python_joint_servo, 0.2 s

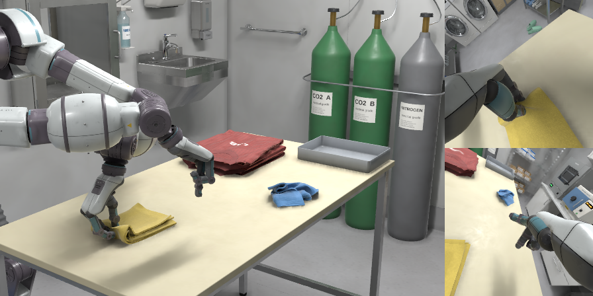R joints 100 14 -78 63 84 -56 -18, 883 122 155, 0 0 -100, 47 89 0, 0, tips 81 107 104, 24 72 157, 8 54 93. L joints 85 27 -73 92 74 -79 -33, 678 -6 32, 1 34 -94, 4 94 34, 7, tips 20 -33 154, 30 -60 154, 5 -62 154. Torso joints 472. Base. Camera 1885 -1125 764, -56 77 -29, 81 59 0
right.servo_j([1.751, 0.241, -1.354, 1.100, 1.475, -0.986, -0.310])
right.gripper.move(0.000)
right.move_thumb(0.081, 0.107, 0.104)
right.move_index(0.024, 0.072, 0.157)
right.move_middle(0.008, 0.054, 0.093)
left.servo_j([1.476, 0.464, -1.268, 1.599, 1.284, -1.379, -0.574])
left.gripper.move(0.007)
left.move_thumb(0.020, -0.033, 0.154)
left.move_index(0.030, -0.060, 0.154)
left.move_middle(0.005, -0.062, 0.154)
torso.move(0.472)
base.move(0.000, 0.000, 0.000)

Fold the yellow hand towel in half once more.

right.move_thumb(0.034, 0.051, 0.096)
right.move_index(0.024, 0.074, 0.157)
left.servo_j([1.474, 0.466, -1.267, 1.602, 1.283, -1.376, -0.575])
left.gripper.move(0.000)
left.move_thumb(0.023, -0.049, 0.150)
left.move_index(0.030, -0.060, 0.153)
left.move_middle(0.006, -0.065, 0.153)
